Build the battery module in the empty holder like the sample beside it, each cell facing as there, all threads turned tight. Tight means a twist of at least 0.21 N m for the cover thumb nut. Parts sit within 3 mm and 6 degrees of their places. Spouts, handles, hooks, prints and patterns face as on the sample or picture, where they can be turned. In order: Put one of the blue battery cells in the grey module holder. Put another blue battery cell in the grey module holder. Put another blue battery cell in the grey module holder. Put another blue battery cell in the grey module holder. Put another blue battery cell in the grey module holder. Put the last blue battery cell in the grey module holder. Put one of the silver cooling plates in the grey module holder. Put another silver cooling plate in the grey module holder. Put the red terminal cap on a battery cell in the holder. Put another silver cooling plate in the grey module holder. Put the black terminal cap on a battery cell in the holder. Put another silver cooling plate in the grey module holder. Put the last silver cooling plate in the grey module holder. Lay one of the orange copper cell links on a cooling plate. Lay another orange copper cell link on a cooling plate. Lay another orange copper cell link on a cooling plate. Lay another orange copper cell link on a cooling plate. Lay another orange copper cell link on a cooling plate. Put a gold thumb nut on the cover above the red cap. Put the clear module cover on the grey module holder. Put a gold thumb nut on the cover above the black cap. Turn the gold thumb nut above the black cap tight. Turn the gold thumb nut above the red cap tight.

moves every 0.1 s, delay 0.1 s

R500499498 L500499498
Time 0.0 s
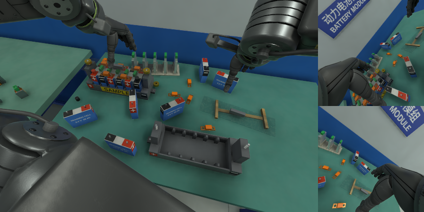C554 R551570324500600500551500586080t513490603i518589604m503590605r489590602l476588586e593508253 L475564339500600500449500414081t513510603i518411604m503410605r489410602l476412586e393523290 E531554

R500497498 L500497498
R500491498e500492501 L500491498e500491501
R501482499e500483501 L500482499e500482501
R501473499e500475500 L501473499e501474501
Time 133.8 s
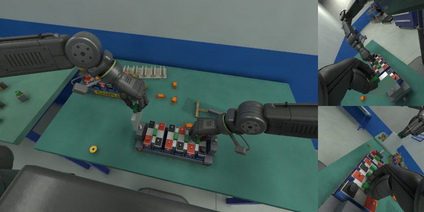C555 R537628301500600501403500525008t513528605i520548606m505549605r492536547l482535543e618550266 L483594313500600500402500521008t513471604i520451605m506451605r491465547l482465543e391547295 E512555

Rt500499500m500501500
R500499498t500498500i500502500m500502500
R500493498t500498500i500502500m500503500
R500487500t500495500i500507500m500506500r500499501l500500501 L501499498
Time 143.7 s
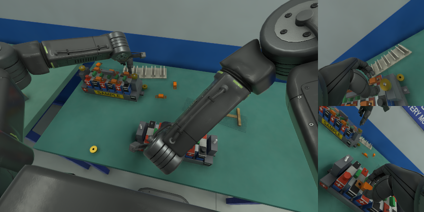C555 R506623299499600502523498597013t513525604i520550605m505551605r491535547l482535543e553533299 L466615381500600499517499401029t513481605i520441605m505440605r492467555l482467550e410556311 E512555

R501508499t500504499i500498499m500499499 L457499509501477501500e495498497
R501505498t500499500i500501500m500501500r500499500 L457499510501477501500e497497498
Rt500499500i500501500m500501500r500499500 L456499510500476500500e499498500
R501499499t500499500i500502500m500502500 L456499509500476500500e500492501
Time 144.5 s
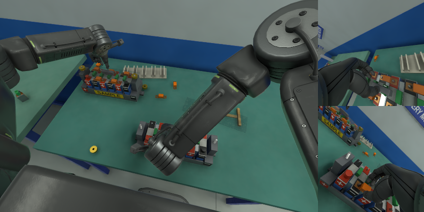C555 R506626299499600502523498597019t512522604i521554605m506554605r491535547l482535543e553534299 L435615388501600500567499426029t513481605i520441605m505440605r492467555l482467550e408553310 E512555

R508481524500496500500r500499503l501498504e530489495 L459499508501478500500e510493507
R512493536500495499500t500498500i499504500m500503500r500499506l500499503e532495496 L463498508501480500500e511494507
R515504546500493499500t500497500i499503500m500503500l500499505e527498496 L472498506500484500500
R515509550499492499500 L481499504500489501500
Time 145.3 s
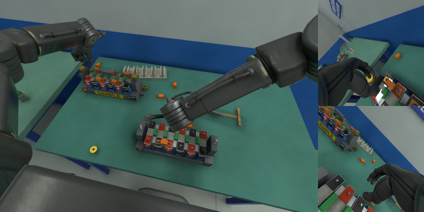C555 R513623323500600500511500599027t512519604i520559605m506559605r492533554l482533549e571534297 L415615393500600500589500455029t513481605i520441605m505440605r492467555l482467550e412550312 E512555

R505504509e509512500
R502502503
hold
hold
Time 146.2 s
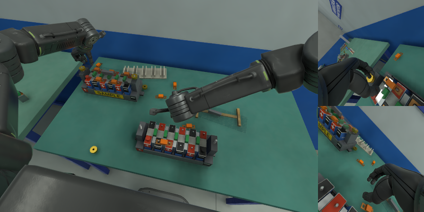C555 R514625329500600500508500600027t512519604i520559605m506559605r492533555l482533550e575539298 L414615393500600500589500455029t513481605i520441605m505440605r492467555l482467550e411550313 E512555

B537517500
B544521500
B547523500
B548523500
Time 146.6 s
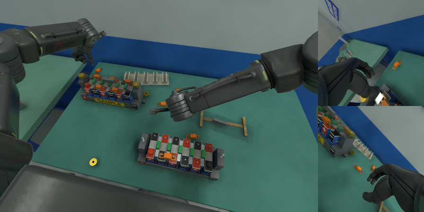C555 R514626330500600500508500600027t512519604i520559605m506559605r492533555l482533550e575539298 L414616394500600500589500455029t513481605i520441605m505440605r492467555l482467550e412551313 E512555

B546522500
B540520500
B532516500
B522510500
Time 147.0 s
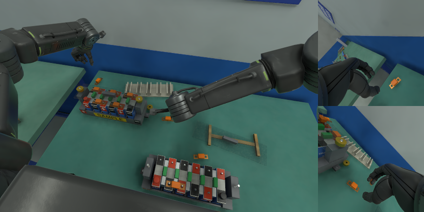C555 R515626329500600500508500600027t512519604i520559605m506559605r492533555l482533550e575539296 L415616393500600500589500455029t513481605i520441605m505440605r492467555l482467550e411550311 E512555

R501498496 B511505500
hold
hold
hold
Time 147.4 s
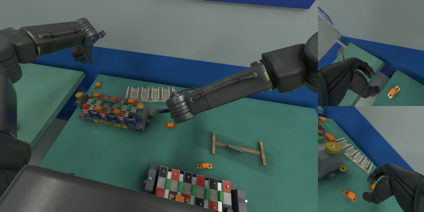C556 R515626328500600500508500600027t512519604i520559605m506559605r492533555l482533550e576539295 L415616392500600500589500455029t513481605i520441605m505440605r492467555l482467550e411550310 E512555

hold
hold
hold
hold
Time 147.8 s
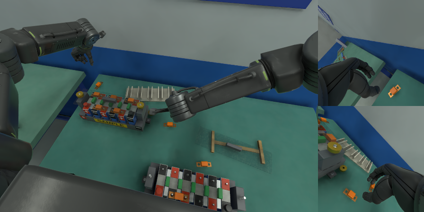C555 R514625329500600500508500600027t512519604i520559605m506559605r492533555l482533550e575539298 L414615393500600500589500455029t513481605i520441605m505440605r492467555l482467550e412550313 E512555

hold
hold
hold
hold
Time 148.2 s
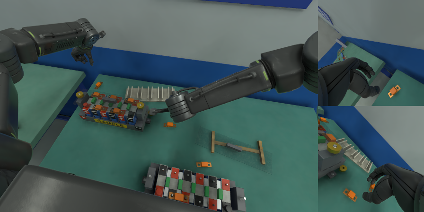C555 R514625329500600500508500600027t512519604i520559605m506559605r492533555l482533550e575539297 L415615393500600500589500455029t513481605i520441605m505440605r492467555l482467550e411550312 E512555

R501504499 L501504499
R501510499e505516501 L501510498500499500500
R501521498500499500500e509532501 L500522498
R501531499e510545501 L500532498500498500500
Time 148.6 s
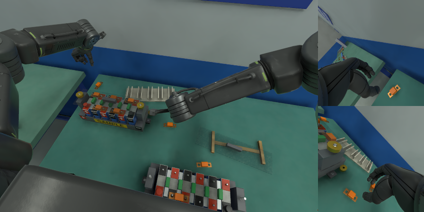C555 R514627329500600500508500600027t512519604i520559605m506559605r492533555l482533550e575541297 L415617393500600500589500455029t513481605i520441605m505440605r492467555l482467550e412551312 E512555

R501540499500498500500 L500541498500497500500
R501543499e504552497 L500545498500497500500
R500541498e502545496 L500548498500497500500
R500535498e503541494 L499547498501497500500
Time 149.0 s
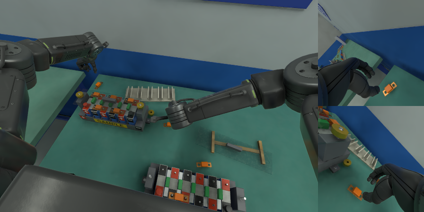C555 R514639329500600500506500600027t512519604i520559605m506559605r492533555l482533550e577556297 L414630393500600500591500458029t513481605i520441605m505440605r492467555l482467550e415558314 E512555

R500526498501499501500e502531494 L500542497
R501518499t500503500i500497500m500498500e503524494 L500536497
R501510499t500505500i500495500m500496500e502514496 L501527498500499501500
R501505499500500500500i500495500 L501519498t500497500i500502500m500503500
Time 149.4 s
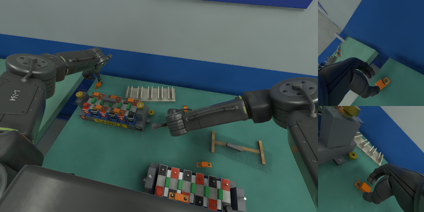C555 R514650329500600500505500600026t512520604i520559605m506559605r492533555l482533550e578568295 L414646393500600500592500460029t513481605i520441605m505440605r492467555l482467550e422567316 E512555

Rt500504500i500495500m500496500 L501510498t500495500i500504500m500505500
Rt500504500i500495500m500496500 L501504498t500495500m500505500
Ri500495500m500496500 Lt500495500i500504500m500505500
Rt500499500i500499500m500496501 Lt500496500i500504500m500505500
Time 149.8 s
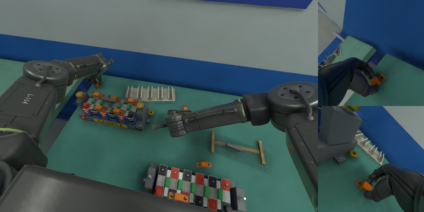C555 R514651329500600500505500600016t512524605i520553606m506554605r492533555l482533550e578570295 L414651393500600500592500461021t513477605i520444605m505444605r492467555l482467550e426572316 E512555

Rt501503499i500497499m499500500 Lt500496500i500504500m500505500
Rt501509497i499495498m499498498r500501499l500500499e502505498 Lt500501500i500504501m500501500
Rt502515496i499494498m500496498r500500497l501500498e508518492 Lt500496499i500501500m500502499
Rt502515496i499493498m500495498e514535483 Lt500491498i499502499m499505498r500499499l500500499
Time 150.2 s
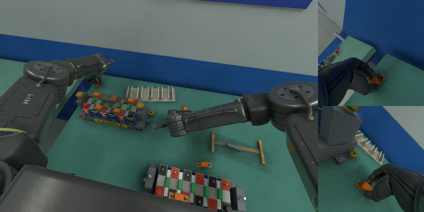C555 R514651329500600500505500600015t512524604i520551606m505553605r492534555l482533550e579570295 L414651393500600500592500461016t513476605i520447606m506448606r492467555l482467550e426572316 E512555

Rr500500498l501500498e516545476 Lt501485496i499504498m499507497r500500497l501500498
Rt501513496m499494497r500500498l501500498e513550472 Lt501485495i499505498
Rt501512496i498492497r500500498e508550469 Lt501485495i499507498m500508497r500500498l501500498
Rr500500498l500500498e503548468 Lt501486496r500500498l500500498
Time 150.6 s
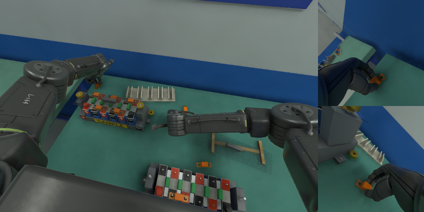C555 R514651329500600499505501600013t512526604i520552606m505553605r492534552l483533547e583583288 L414652393500600500592500461014t513474605i520447605m505448606r492466553l482467548e426572316 E512555

R501495498 Lr500500498
R502489498t502513496i499493498r500500498l500500498 Lr500500498l500500498
R501477497501497500500e507488506 L501494498
R501465496501494500500e511470515 L501488498r500500498l500499498
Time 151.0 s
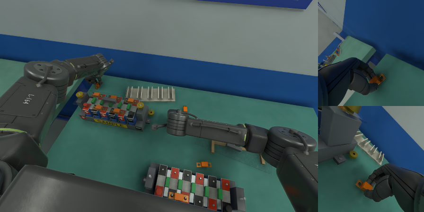C555 R514650329500600500505500600013t512526604i520551605m505552604r492533550l482533545e585595280 L414652393500600500592500461014t513474605i520448605m505448606r492467551l482467546e426572316 E512555

R502465491500489500500r500501498l500501499e516461516 L502474497500502500500
R504475487500484500500e520465508 L504462493500505500500
R505486483500479500500e522476499 L508459488500511500500r500499499l500499498
R505491482500477500500e522483494 L513466482500517500500
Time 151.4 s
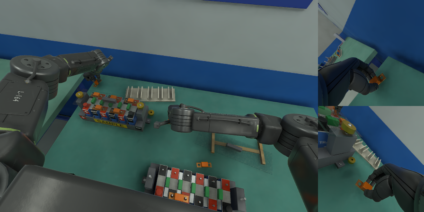C555 R515639327500600500494500600013t512526604i520552606m505552604r492534548l482533544e590584284 L414645392500600500591500459014t513474605i520448605m505448606r492467549l482466544e421566315 E512555

R505493482499477500500e521486493 L516475479500521499500
R505493483499478500500e520490490 L517480478500522499500
R505494484500478501500 L517483478500523500500r500499499
R505493484500477501500 L518483478500523500500
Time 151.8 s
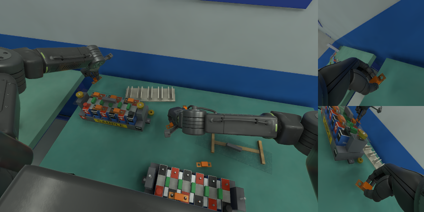C555 R516637321500600500467500594013t512526604i520552606m505552604r492534548l482534544e597579282 L419635387500600500580500440014t513474605i520448605m505448606r492466548l482465543e408557310 E512555

R505494483500477500500 L518483477500523500500
R505493483500477500500 L518483477499523500500
R505494483500478500500 L518483477499523500500
R504493483500477500500e509490495 L518483478499523499500e482491483
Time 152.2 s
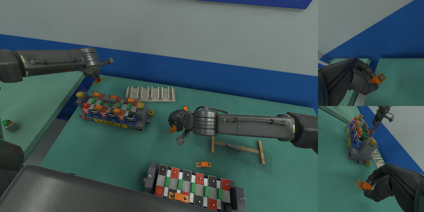C555 R518635316500600500442500582013t512526604i520552606m505552604r492534548l482534544e603575278 L425629379499600500560501420014t513474605i520448605m505448606r492465547l482465543e399553303 E512555

R505494483500477500500e511479497 L517483478500523499500e483491482
R505494483500477501500 L517483478500523499500
R505493483499478501500 L517483478500523500500
R505494483499478500500 L517484478500522500500
